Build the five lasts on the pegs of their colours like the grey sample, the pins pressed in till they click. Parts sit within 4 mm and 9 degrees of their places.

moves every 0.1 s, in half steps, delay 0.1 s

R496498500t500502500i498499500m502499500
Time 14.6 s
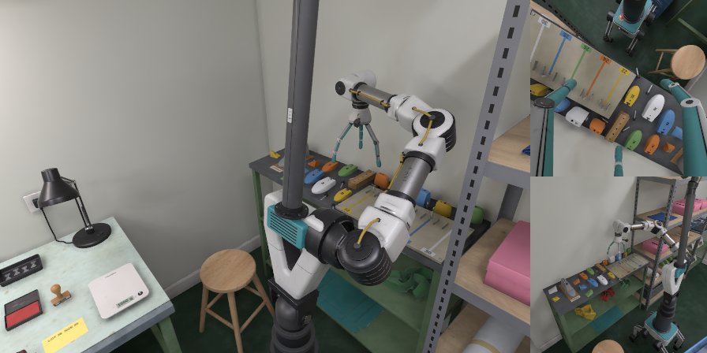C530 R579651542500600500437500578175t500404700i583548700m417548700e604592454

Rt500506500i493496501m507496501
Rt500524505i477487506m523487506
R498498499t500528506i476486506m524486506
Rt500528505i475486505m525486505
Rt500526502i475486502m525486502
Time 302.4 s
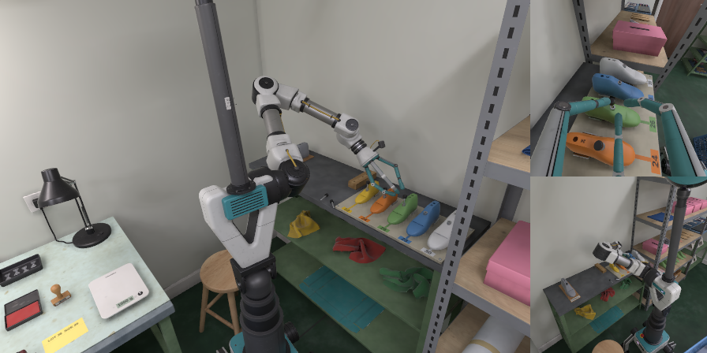C530 R609676518552565444415540466028t500475699i516509699m484509700e490588570

R457466524549564467500
R456470526549566467500
R457474524547566467500
R455480523544568468500
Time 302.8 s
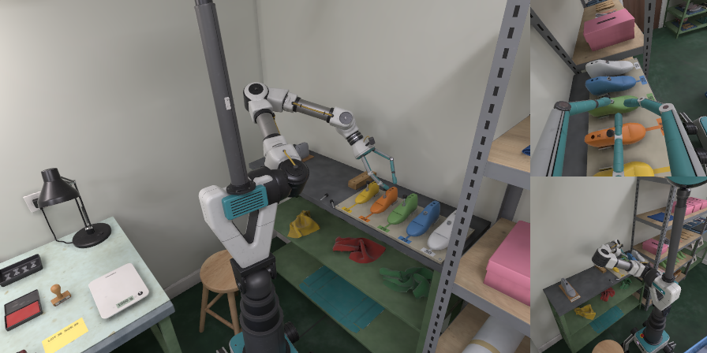C530 R602672522545570445418557504028t500475699i516509699m484509700e482595572

R455486523543568467500
R455490523542570469500e477562521
R457494524540572468500e485560522
R457496524537572469500
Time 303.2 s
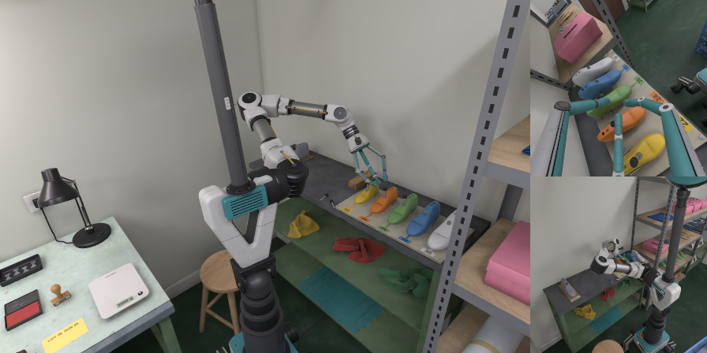C530 R594671526536576446442564550028t500475699i516509699m484509700e477604575

R457496524536574469500
R455496523533574470500
R457496522533576470500
R457496522530578471500e501560520
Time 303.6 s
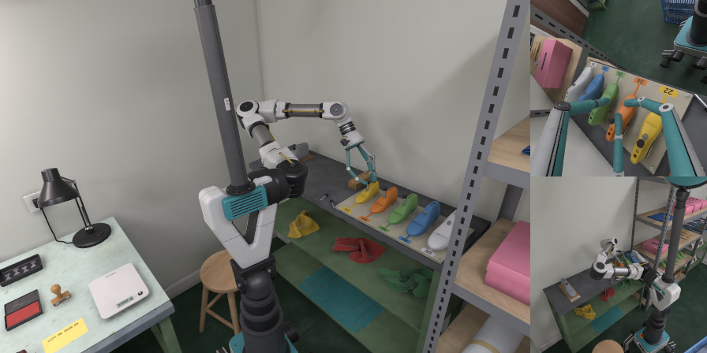C530 R587671531528580447478559578028t500475699i516509699m484509700e475614578

R457496524528578470500e504558517
R457496524526578471500e507556515
R455498522524580471500e511558515
R457500524521580472500e511560515
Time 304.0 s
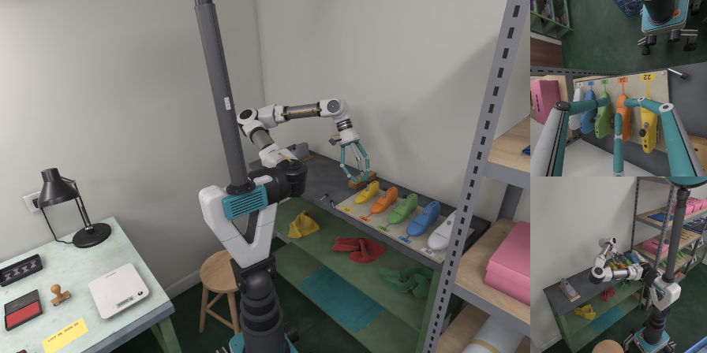C530 R580671534520583449516549586028t500475699i516509699m484509700e475623580

R457508522519582473500e513562516
R457518522517582472500e512566513
R457530524515582472500
R455542523513582473500
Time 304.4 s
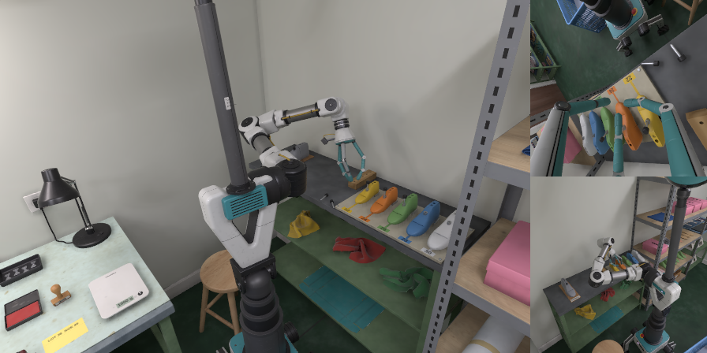C530 R573674538511586450559535573028t500475699i516509699m484509700e476633582

R455556523512584475500
R455566522510584474500e502568501
R457572522507582475500e494550498
R460572521505578476500e491544495
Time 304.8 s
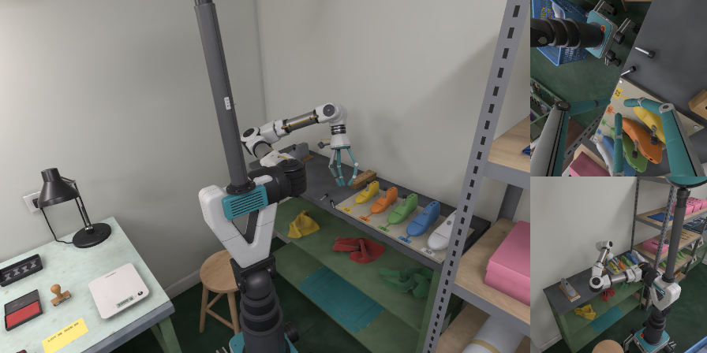C530 R566684543501588452589521541028t500475699i516509699m484509700e476645582

R463566518503570480500e491532495
R468558516503560482500e491518495
R477544510502544488500e493508497
R483530506504532491500
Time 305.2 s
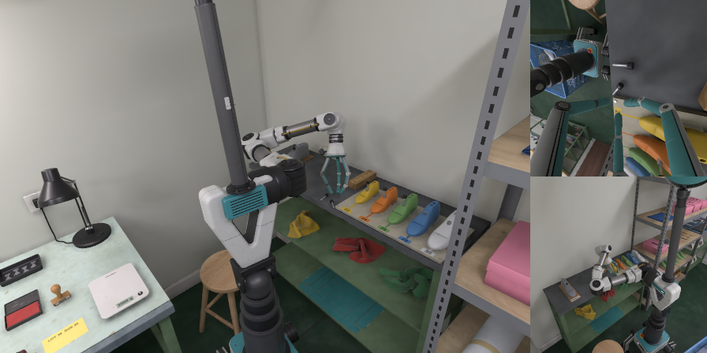C530 R560694546494588454599511507028t500475699i516509699m484509700e474648581

R490516503502518494500
hold
hold
hold
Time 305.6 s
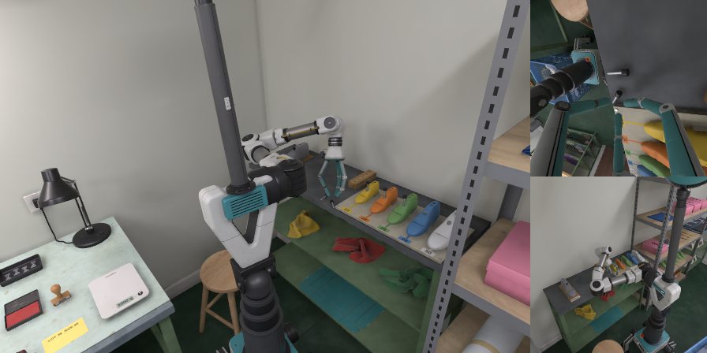C530 R559696546492589455600509501028t500475699i516509699m484509700e474650581

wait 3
Rt500496500i487493498m513493498
hold
Ri490494499
hold
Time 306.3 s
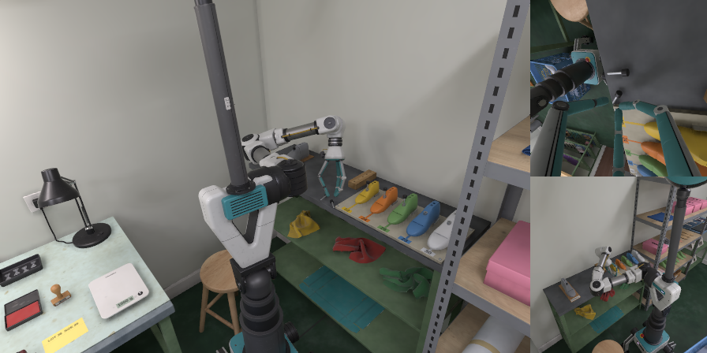C530 R559696546493589455600509501014t500471699i505503698m495502698e474650581

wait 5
R499502497
R498506499
R498518499
R498526499
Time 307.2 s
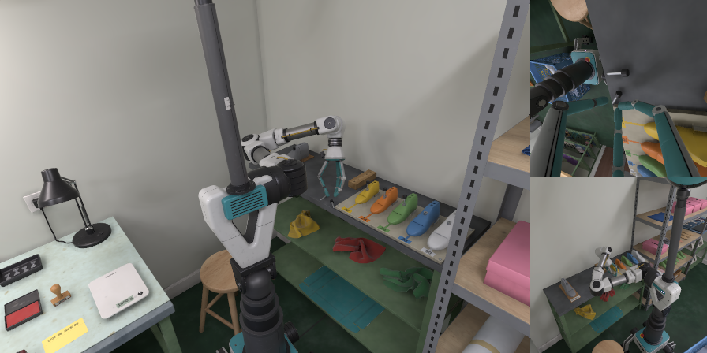C530 R559697547493589455600509501014t500471699i505502699m495502698e473650581

R496532499
R497534497
R496526499
R497518497
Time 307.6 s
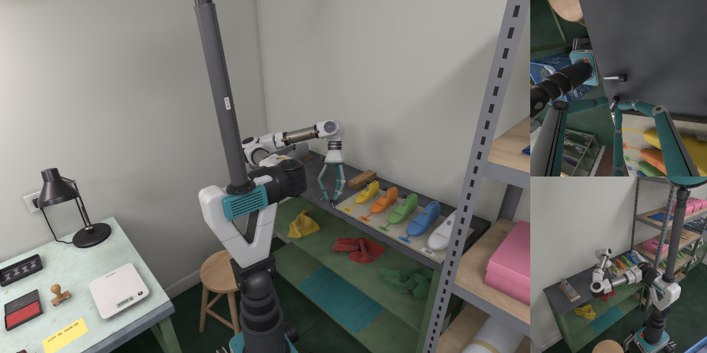C530 R558702547493589454600509501014t500471699i505502699m495502698e473654580

hold
R499502497
R499500497
hold
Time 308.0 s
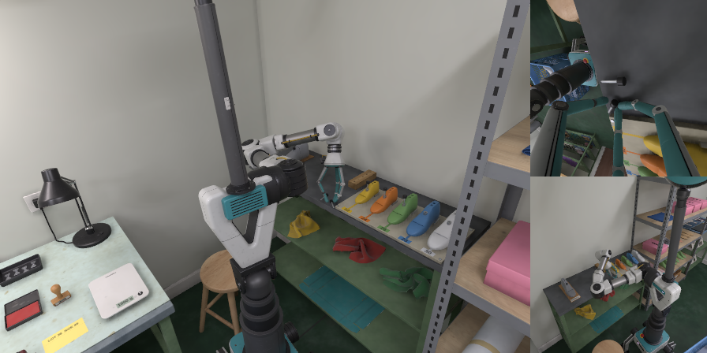C530 R558704547493589455600509501014t500471699i505502699m495502698e472655580

hold
hold
hold
R499500497
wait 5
Rt500506501
hold
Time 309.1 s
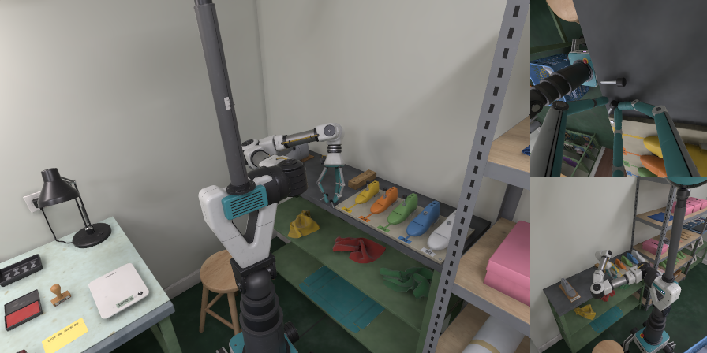C530 R558704547493589455600509501013t500472700i505502699m495502698e472655580

Rt500507500
Rt500508499
Rt500509499
Rt500508499
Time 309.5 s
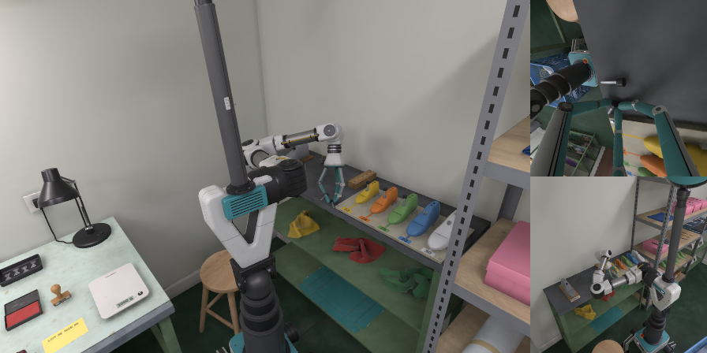C530 R558704547493589455600509501009t500479700i505503699m495503699e472655580

Rt500509499i498498499
Rt500510498i496496498
Rt500511497i494494497m505496498
Rt500513496i493492496m507494497
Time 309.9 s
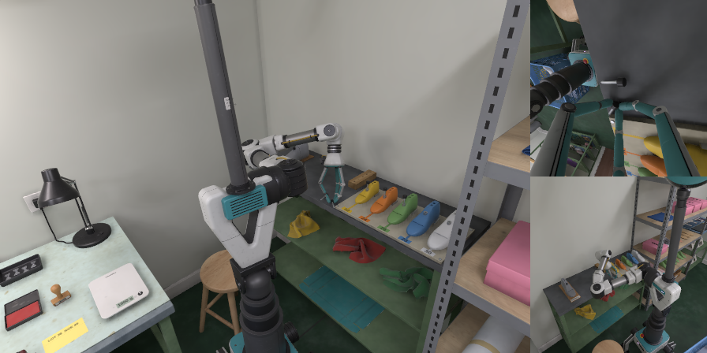C530 R558704547492589455600509501008t500482700i504504699m495504699e472655580

Ri492489495m509492496
Rt500513496i492488495m509491496
Ri493487495m509490495
hold
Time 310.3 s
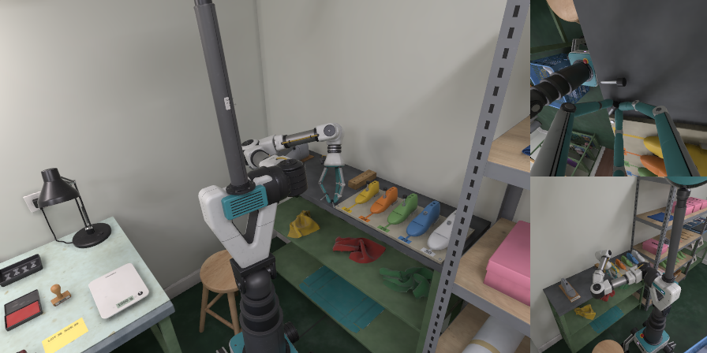C530 R558704547493589455600509501007t500482700i505503699m495503699e472655580

R501496496
R504488495499496502500
R508478490500488504500
R516458485499474508500e510462508
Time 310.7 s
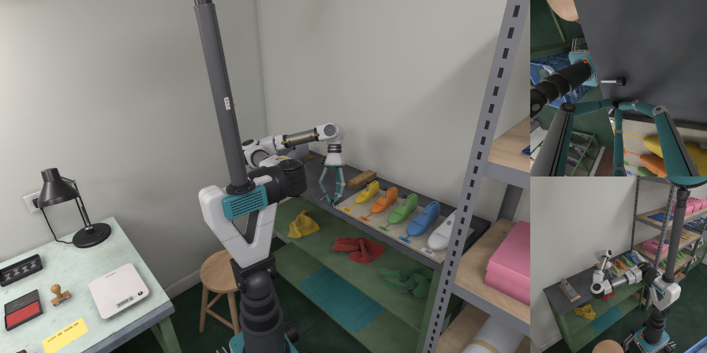C530 R559703547493589454599510503007t500481700i505503698m495502698e473655580

R524438477500462511500
R535414470499446515500
R541398464497434518500
R547386460495424524500e521394508
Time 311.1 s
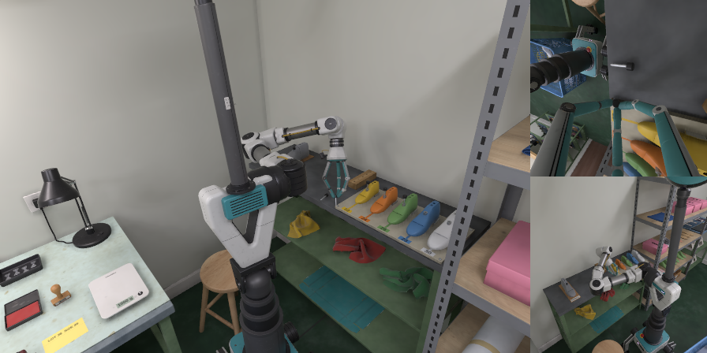C530 R564690542499588453593518532003t500488698i506497698m497496696e475644582

R551382457493420525500t500497501e518384503
R552390453490416526500
R545412460491428524500
R530444473492452516500
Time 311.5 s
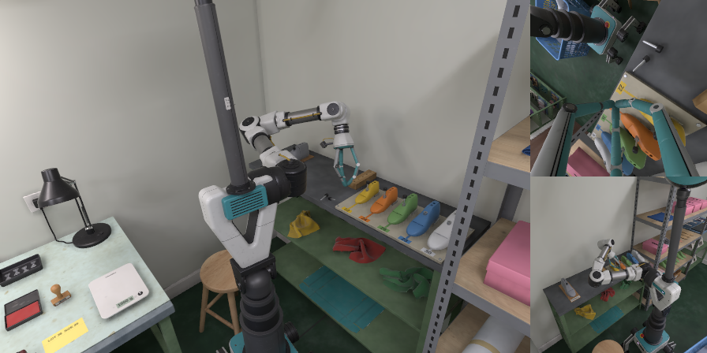C530 R572675537506587451572530562007t500484700i506495697m497495696e477626581

hold
hold
hold
R500496496500498500500
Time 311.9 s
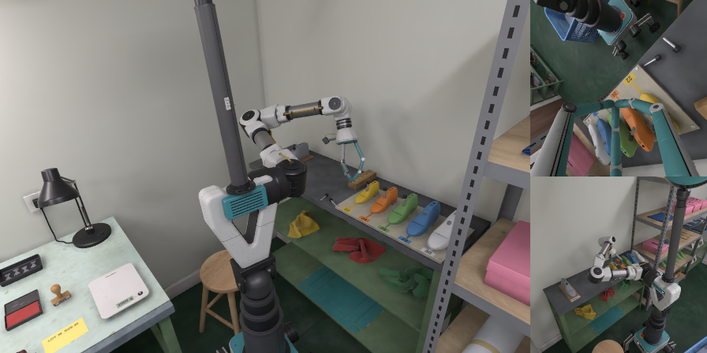C530 R574672535508586450564534569007t500484700i506495697m497495696e477623581

hold
hold
hold
R493506502501504496500
R486518510502512494500
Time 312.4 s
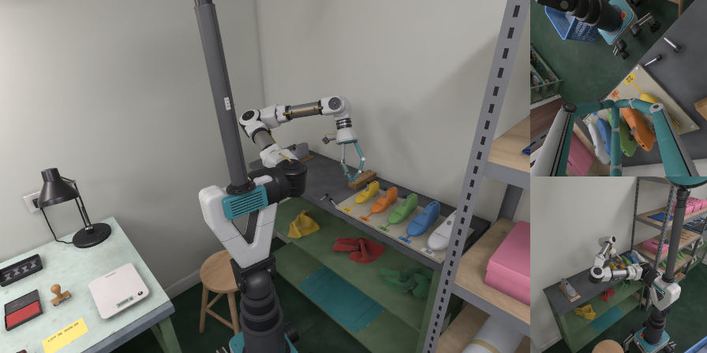C530 R574672535509586450564534569007t500484700i506495697m497495696e477623581

R472538523504522489500
R459556536506532483500
R446574546509540478500e449592489
R440582552512546475500e447598482
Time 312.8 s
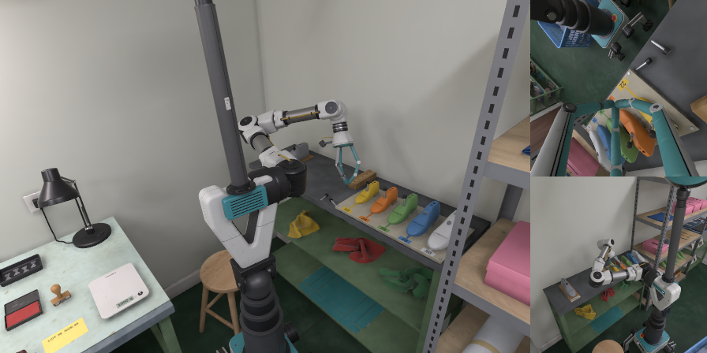C530 R569680540509587451576527560007t500484700i506495697m497495696e472633580

R440584552512548475500e447596477
R443580549511546476500e454590476
R453564538509538482500
R466546528508528486500
